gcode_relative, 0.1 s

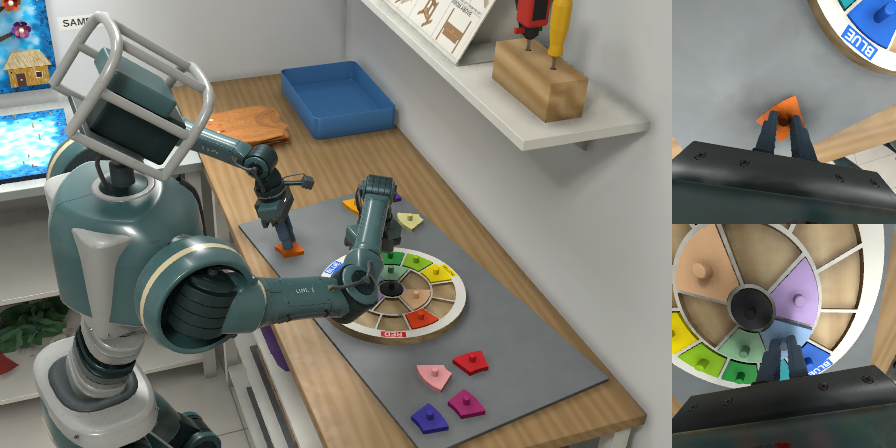R 543 19 52, -3 7 -100, -100 9 3, 11. L 469 232 36, 20 -19 -96, -70 -72 0, 19. Base. Camera -363 -1215 1179, 46 70 -55, 84 -55 1

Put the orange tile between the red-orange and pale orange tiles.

T1 G91 G1 X0.0 Y0.4 Z-1.1 A-1.5 B-0.4 C0.0 S0.4
T2 G91 G1 X0.0 Y0.0 Z0.0 A0.0 B0.0 C0.0 S0.4
